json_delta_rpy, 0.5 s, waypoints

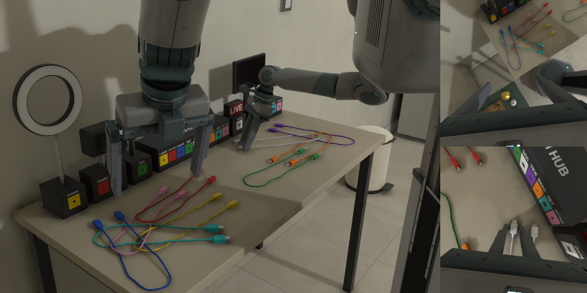R 321 -605 779, 33 9 -94, 27 -96 0, 33. L 506 187 1072, 15 -31 -94, -89 -45 0, 128. Base. Camera 397 848 1425, 1 -91 -41, -100 -1 0

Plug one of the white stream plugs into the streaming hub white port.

{"right": {"position": {"x": 0.0, "y": -0.3, "z": -0.9}, "rotation": {"roll": -0.1, "pitch": 0.0, "yaw": 0.0}, "grip": 0.00}, "left": {"position": {"x": -0.1, "y": -0.1, "z": 0.1}, "rotation": {"roll": 0.1, "pitch": -0.1, "yaw": 0.0}}}
